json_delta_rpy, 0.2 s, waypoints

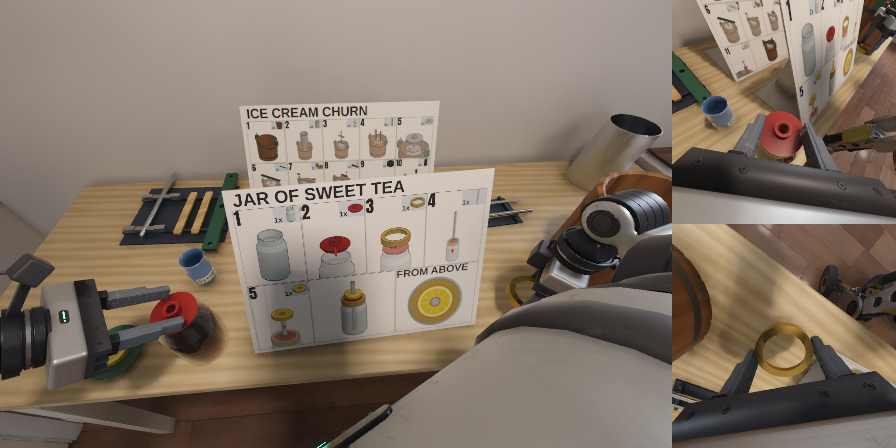R 137 -460 75, 0 0 -100, -37 93 0, 73. L 372 96 157, 14 -80 -59, -99 -17 0, 51. Base. Head -29 49. Camera 108 -38 537, 57 -32 -76, -48 -88 0

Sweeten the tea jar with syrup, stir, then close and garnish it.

{"right": {"position": {"x": 0.0, "y": 0.0, "z": 0.1}, "rotation": {"roll": -0.1, "pitch": -0.1, "yaw": 0.0}, "grip": 0.59}, "left": {"position": {"x": 0.0, "y": 0.1, "z": -0.2}, "rotation": {"roll": 0.2, "pitch": 0.0, "yaw": 0.0}}}
